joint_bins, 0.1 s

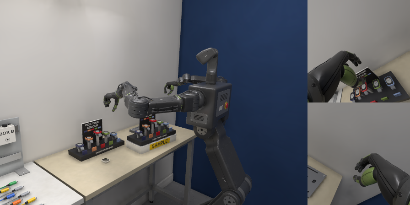R joints 96 74 -87 119 -131 57 -123, 538 -310 287, 38 0 -93, 93 0 38, 16, tips 15 31 125, 24 62 125, 6 62 125, -10 40 66, -22 39 59. L joints 90 72 -81 112 53 -56 50, 555 328 275, 33 0 -94, -94 0 -33, 46, tips 15 -16 125, 23 -78 126, 6 -77 125, -10 -40 66, -21 -39 59. Torso joints 473. Base. Camera -523 1310 657, 58 -78 -23, -80 -60 3

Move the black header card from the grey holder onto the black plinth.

128 128 128 128 128 128 128 43 128 128 128 128 128 128 128 128 128 128 128 128 128 128 128 129 129 129 133 124 125 132 122 128 128 128 128 128 128 128 128 128 128 128 128 128 128 128 128 128 128 128
